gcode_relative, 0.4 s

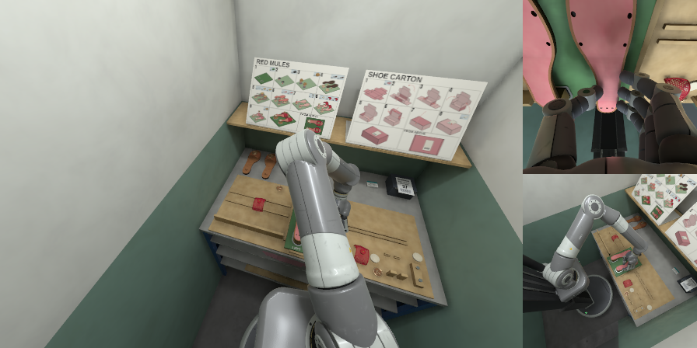R 490 -76 873, -38 4 -92, -17 -98 3, 24, tips 0 -24 175, 30 24 178, 0 24 178, -30 24 178. Base. Camera 19 169 1709, 67 10 -73, 15 -99 0

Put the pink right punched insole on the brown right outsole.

G91 G1 X0.0 Y0.0 Z0.0 A0.0 B0.0 C0.0 S43.3
M100 (thumb) 0.0 -4.8 0.0
M100 (index) 0.0 2.8 -0.1
M100 (middle) 0.0 2.6 0.0
M100 (ring) 0.0 2.5 -0.2
